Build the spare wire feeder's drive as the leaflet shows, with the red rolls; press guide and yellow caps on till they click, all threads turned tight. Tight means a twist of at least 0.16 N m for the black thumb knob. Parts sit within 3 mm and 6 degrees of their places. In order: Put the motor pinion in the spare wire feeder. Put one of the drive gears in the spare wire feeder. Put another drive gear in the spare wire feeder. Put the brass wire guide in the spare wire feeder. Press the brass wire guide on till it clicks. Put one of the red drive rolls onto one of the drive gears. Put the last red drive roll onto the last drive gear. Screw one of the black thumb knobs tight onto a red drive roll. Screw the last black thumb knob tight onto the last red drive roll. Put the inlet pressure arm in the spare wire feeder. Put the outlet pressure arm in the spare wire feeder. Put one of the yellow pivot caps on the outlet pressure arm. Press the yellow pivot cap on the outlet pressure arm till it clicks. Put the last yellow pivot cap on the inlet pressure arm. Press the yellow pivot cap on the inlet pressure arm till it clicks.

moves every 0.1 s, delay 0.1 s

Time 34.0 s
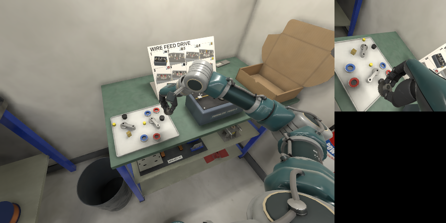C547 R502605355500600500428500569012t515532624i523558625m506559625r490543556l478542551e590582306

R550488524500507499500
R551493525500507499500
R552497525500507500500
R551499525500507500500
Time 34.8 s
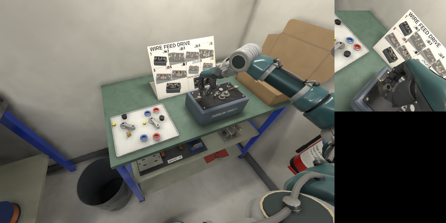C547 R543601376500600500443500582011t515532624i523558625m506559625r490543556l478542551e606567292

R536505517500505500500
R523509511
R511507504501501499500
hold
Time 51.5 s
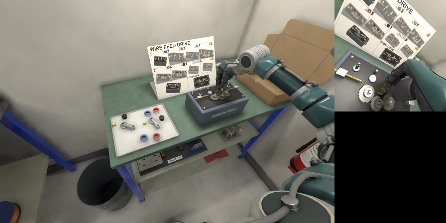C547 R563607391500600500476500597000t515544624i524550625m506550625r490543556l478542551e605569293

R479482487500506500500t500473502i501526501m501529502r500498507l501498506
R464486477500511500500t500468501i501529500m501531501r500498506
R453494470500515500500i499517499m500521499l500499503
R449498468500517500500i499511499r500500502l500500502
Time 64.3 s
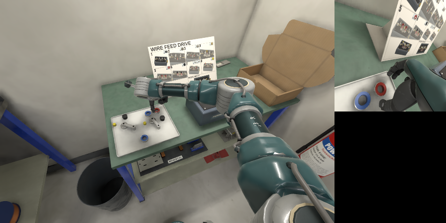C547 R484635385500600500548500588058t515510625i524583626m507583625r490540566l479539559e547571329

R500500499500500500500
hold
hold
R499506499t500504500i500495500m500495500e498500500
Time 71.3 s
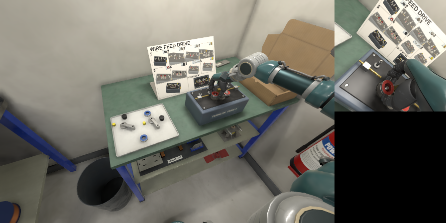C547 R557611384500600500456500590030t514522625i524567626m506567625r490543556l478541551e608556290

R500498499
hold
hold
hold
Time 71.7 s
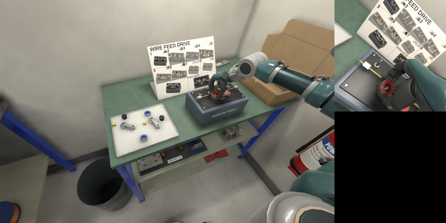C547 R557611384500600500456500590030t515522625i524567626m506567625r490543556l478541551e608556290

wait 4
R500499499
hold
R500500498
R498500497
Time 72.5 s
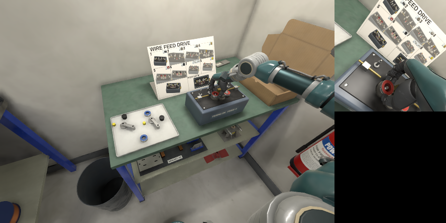C547 R557611384500600500456500590030t515522625i524567626m506567625r490543556l478541551e608556290

R499500498
hold
R499500500
R499501499
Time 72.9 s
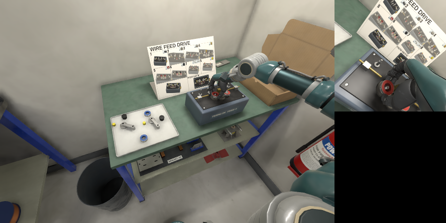C547 R557611384500600500456500590030t515522625i524567626m506567625r490543556l478541551e608556290

R499503499
R499504498
R499505498
R499504498
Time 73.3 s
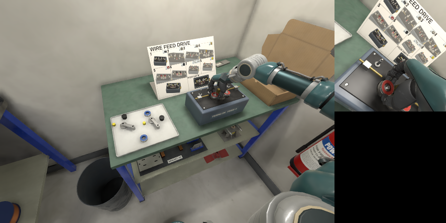C547 R557612384500600500456500590030t515522625i524567626m506567625r490543556l478541551e608557290

hold
hold
R499501499500499500500t501509498i499495499m500497499
R499500499t500502500i500499500m500499500
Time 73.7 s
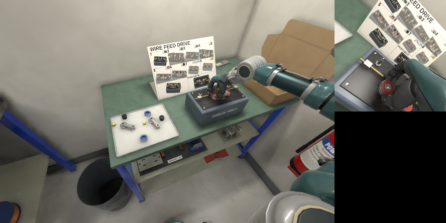C547 R557613384500600500456500590030t515522625i524567626m506567625r490543556l478541551e608557290

Rt500499500i500501500m500501500
R499498498t500499500i500502500m500502500
R498490498500501500500t500499500i500502500m500503500
R495480498t500498500i500503500m500503500
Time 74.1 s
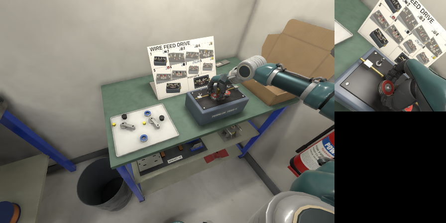C547 R557613384500600500455500589034t515520625i524569626m506569625r490543556l478541551e608557290

R483473496500504500500t500494500i500508500m500507500r500499502l500499501
R469472493500508500500t500496500m500507500r500500504l500498505
R455478490500511500500r500499503l500499504
R447488489500512499500r500498506
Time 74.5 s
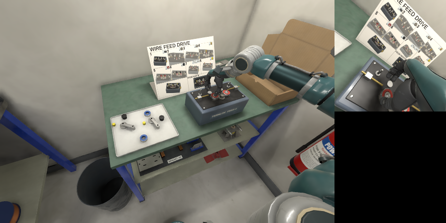C547 R548603382500600500462500593046t514516625i524577626m506576625r490542559l478540554e607556292

R445498489500512499500l501500502
R445505489500512500500r500500503e479500528
R447513488500512500500r500500502l500500502
R449520488500512500500r500500502l500500502
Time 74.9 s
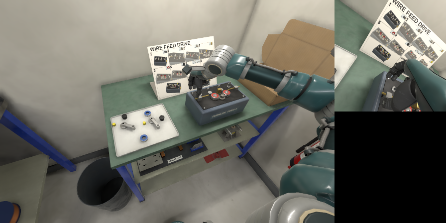C547 R527603378500600500478500598047t514516625i524577626m506577625r490541564l479540556e600556302

R452528489500512500500
R455531490500512500500l500500502
R456533490500512500500r500500501
R457535490501513500500
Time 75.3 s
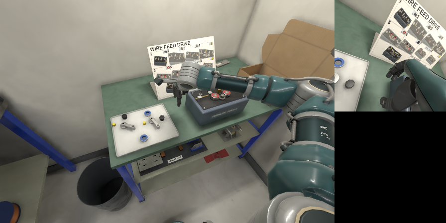C547 R508614374500600499495501600047t514516625i524577626m506577625r490541565l478540559e588560314

R460537491501512500500l501499501
R465537491500511499500e461518518
R476533494500509499500e470515512
R486527496501506500500
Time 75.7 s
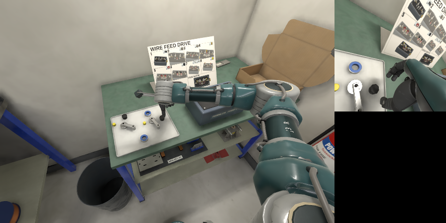C547 R493629371500600499512501599047t514516625i524577626m506577625r490540566l479539560e572568323

R494516497
hold
hold
hold
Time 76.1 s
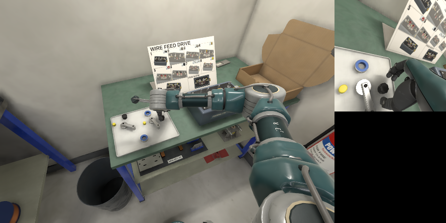C547 R491635371500600500515500599047t514516625i524577626m506577625r490540566l479539560e567572324

hold
R500506500t501504500i500496500m500498501
R500513500t501506500i500494500m500496501
R500514500i500494500m500495500
R499509499t500505500i500493500m500494500
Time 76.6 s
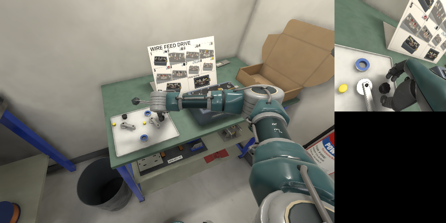C547 R491638371500600500515500599039t515520625i524573626m506575626r490540566l479539560e566573324

R499504499500500500500t500505500i500493500m500494500
Rt500505500i500493500m500494500
Rt500505500i500493500m500494500
Rt500505500i500493500m500494500
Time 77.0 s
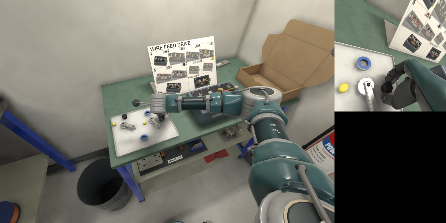C547 R491640371500600500515500599026t515525625i524565626m506567626r490540566l479539560e566574324

Rt500506500i500493500m500494500
Rt500501499i499498499m500494499
Rt500506498i499494498m500497498
Rt501516495i498491497m500495497r500500498l500501498
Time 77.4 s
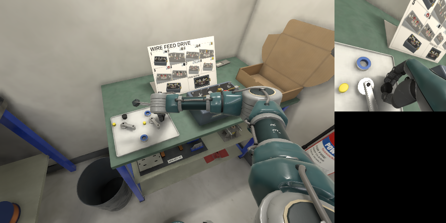C547 R491640371500600500515500599021t515526625i524561626m506562626r490540566l479539560e566574324

Rt502525493i498488496m500492496r500500497l501500497
Rt502520495i498490497m500493497l501500497
Rt503518495r500500497l501500497
Rr500500497
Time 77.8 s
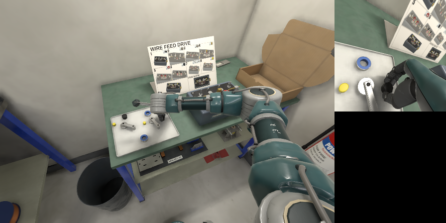C547 R491640371500600500515500599019t514528625i525560626m506562625r490540563l479539557e566574324

Rr500500497l500500498
R501493499t503516496i498491497m499493498r500500497l500500498
R504481500t503514496m500494498l500500498
R511468502i498492497m500495498r500501497l500501498
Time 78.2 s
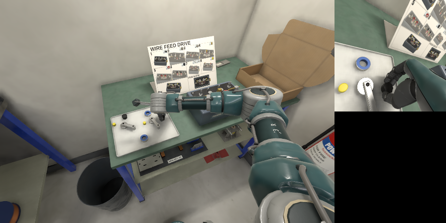C547 R491639371500600500515500599019t515528625i524560626m506562625r490540560l479539554e566574324

R521460504t502513497l500501498e521477495
R530456506t502512497
R535455507r499501498l500501499
R537457507i499493498m500496498
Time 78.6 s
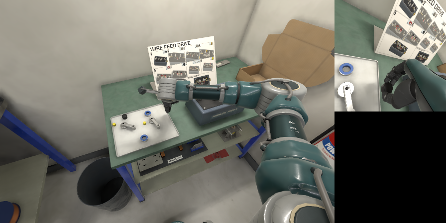C547 R500623374500600500515500599019t515527625i524560626m506562625r491541557l479540552e574566322

R539459508r499501499l500501499
R542463509t501512497r500502499
R546468510
R550476510
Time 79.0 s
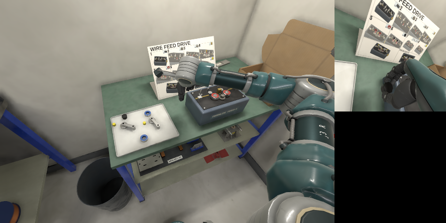C547 R517607377500600500515500599019t515527625i525561626m507562625r490543556l478542551e586559315

R552484511
R554491511e526494474
R555496511e523495475
R555498511e521497475
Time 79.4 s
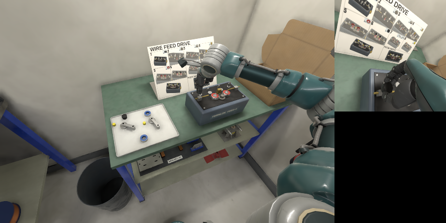C547 R538602382500600500515500599019t515528625i525561626m507562625r490543556l478542551e597557304

R555500512t502513497i498492498e518499477
R555499512t503515496i498491497m499494498
R554499511
R545502508
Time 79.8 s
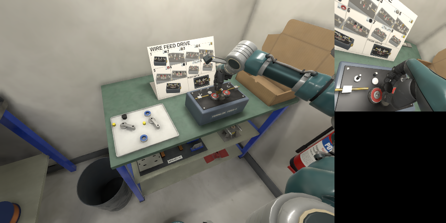C547 R561602387500600500515500599019t515528625i525560626m506562625r490543556l478542551e605556295

R530508505
R516509502
R505505501
hold
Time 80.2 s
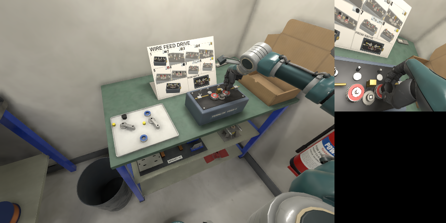C547 R572605390500600500515500599019t515528625i525560626m506562625r490543556l478542551e607556291

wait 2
R500499498
hold
R500499498
R500499497
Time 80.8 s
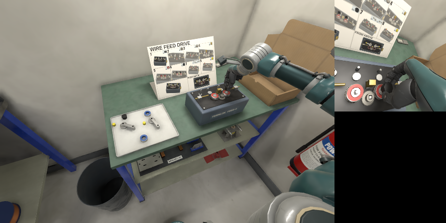C547 R572605390500600500515500599019t515528625i525560626m506562625r490543556l478542551e607556291

hold
hold
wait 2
R499500499
R500501498
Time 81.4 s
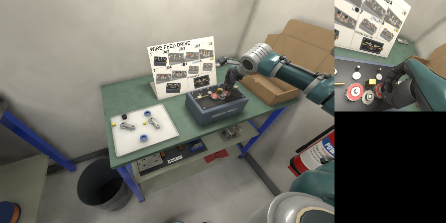C547 R573605390500600500515500599019t515528625i525560626m506562625r490543556l478542551e607556291

R500502498
R500503498
R499503499
R499503499
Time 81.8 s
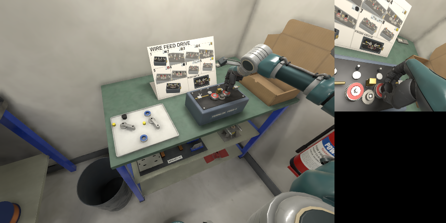C547 R573606390500600500515500599019t515528625i525560626m506562625r490543556l478542551e608556291

R499503499
R499504498
R499504498
R499503498
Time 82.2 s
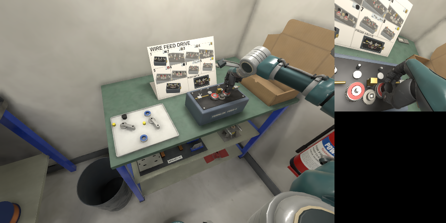C547 R573608390500600500515500599019t516528625i525560626m506562625r490543556l478542551e608556291

hold
R499499499
hold
hold
